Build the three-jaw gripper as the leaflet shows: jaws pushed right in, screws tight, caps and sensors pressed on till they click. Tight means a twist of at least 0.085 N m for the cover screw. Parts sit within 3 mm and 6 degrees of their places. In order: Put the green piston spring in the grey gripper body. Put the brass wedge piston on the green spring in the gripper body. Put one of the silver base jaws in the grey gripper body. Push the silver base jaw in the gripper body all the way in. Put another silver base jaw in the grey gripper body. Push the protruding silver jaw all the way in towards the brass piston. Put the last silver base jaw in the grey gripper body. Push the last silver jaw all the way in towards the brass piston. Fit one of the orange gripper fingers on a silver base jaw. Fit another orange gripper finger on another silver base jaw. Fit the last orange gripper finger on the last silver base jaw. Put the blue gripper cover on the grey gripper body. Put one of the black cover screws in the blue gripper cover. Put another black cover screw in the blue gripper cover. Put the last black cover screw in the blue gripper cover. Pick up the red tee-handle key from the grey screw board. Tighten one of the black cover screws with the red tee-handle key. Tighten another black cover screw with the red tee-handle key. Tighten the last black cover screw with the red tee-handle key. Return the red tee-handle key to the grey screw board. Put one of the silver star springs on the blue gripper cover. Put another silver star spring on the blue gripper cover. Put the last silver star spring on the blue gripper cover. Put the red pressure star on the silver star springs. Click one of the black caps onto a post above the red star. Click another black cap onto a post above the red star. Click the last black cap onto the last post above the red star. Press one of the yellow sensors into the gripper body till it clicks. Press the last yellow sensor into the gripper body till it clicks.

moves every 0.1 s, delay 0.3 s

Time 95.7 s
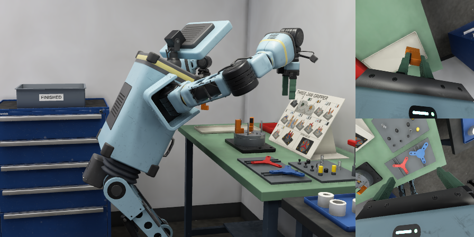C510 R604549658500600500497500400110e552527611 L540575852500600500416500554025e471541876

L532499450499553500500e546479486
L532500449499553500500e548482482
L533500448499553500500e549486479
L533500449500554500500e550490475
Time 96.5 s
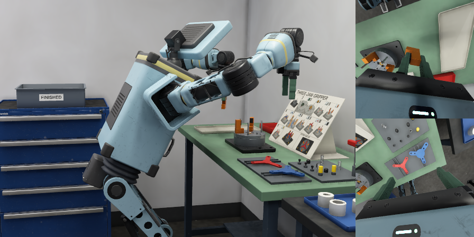C510 R604549658500600500497500400110e552527611 L566572811499600500546500589025e512527860

L533500449500553499500e541503458
L533500449499553499500e536502456
L531500451499553499500
L529500454500549499500
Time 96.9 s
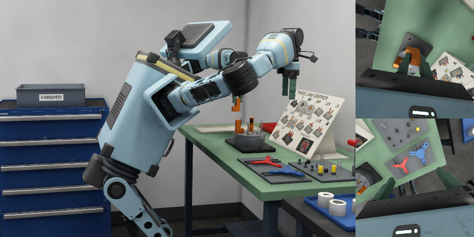C510 R604549658500600500497500400110e552527611 L580572788499600500596501527025e531527843

L527503459500544499500
L522510467499536499500
L517518476500527499500e512510474
L510528487500516499500e508512487
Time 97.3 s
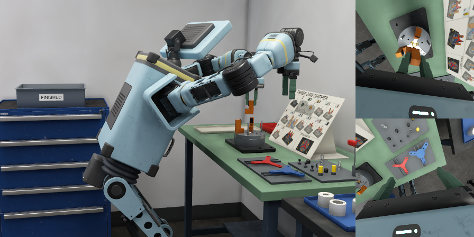C510 R604549658500600500497500400110e552527611 L591572769499600500592501461025e542529828

L504532496500506499500e504515499
L501527500e502515504
L501517501500500500500e501509502
L500509501e500504502
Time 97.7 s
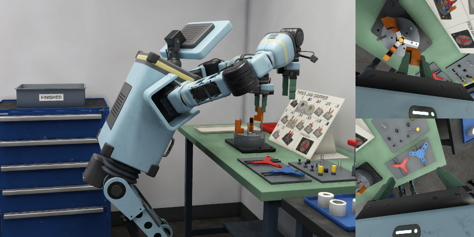C510 R604549658500600500497500400110e552527611 L598580758500600499568500427025e548534816

L500504501
hold
hold
hold
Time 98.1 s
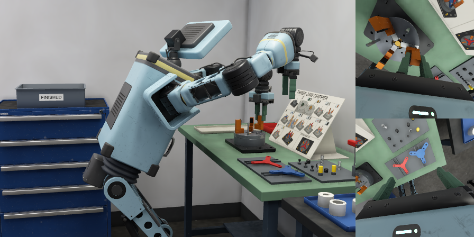C510 R604549658500600500497500400110e552528611 L599589758500600499567500426025e548539817

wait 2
L501504500
L501509501499499501500
L501510500
L501508500
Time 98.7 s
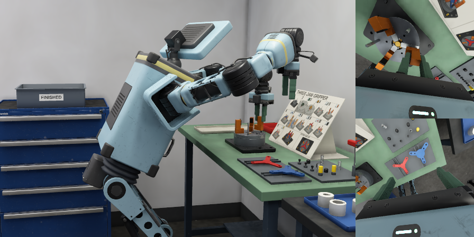C510 R604549658500600500497500400110e552527611 L599589758500600499567500426025e548538817

L500507500
L500507500
hold
hold
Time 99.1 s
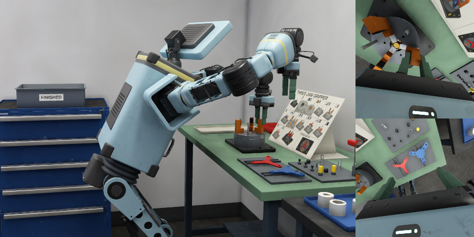C510 R604549658500600500497500400110e552527611 L599593758499600498568500427025e549541817

hold
R502510497500504500460 L500500500500500500513
R504522492500510500460
R507537487500517500460
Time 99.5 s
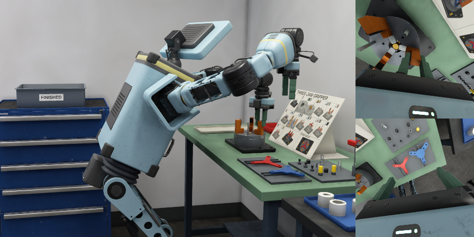C510 R604549658500600500497500400110e552527611 L599594758499600498568500427025e549542817

R510548483500522500460e492518487 L500498500
R511557480500525500460e490520486 L500489500
R511558480500526500472e491519488 L499477501
R510558480501526500500 L496465507
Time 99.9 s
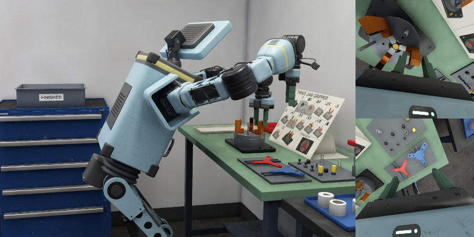C510 R605558655500600500483500401080e550532609 L599594758499600498568499427038e549542817

R510553482501524500500 L492459517
R508546485500520500500 L484465532e485482529
R507535489499515499500 L478473545e478483541
R504524494500508499500 L475478552501500500500
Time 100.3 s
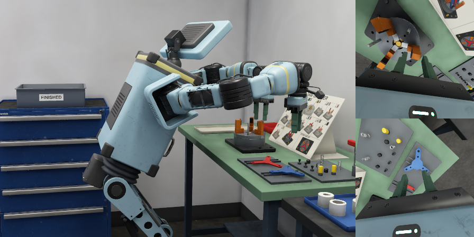C510 R610582646500600500447500415038e547540604 L598585759499600498568499427038e548537818

R501515498500503499500 L474481553
R500508499500501500500 L474481553
R500503500 L474481553e466497540
R500501500500500500500 L474482554e463495537
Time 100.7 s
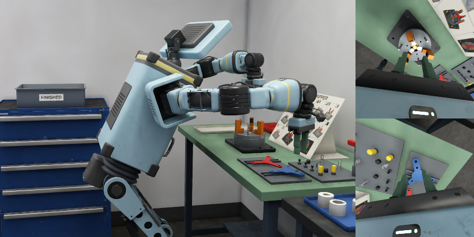C510 R613599641500600500429500430038e546545602 L590572777500600499568499427038e539530833

L474482553e460491533
L474481553e460492529
L474481553e460495526
L474481552e459496523
